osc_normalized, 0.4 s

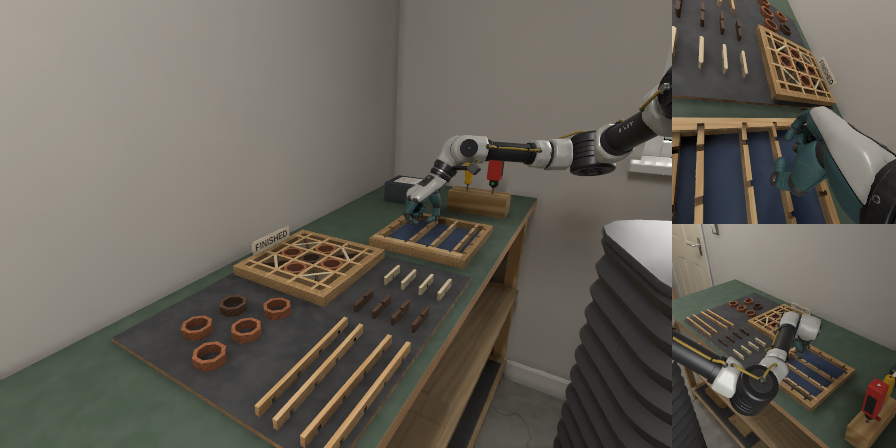R 443 -445 64, 0 1 -100, 87 49 1, 15, tips 17 26 107, 17 68 108, 6 43 74, -10 40 66, -22 39 60. Base. Camera 476 593 469, 18 -91 -36, -98 -19 -2

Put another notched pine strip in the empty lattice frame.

[0.049, 0.137, 0.010, -0.005, -0.002, 0.397, 0.69, 0.000, 0.000, 0.000, 0.000, 0.000, 0.000, 0.000, 0.000, 0.000, 0.000, 0.000, 0.000, 0.000, 0.000, 0.000, 0.000, 0.000, 0.000]
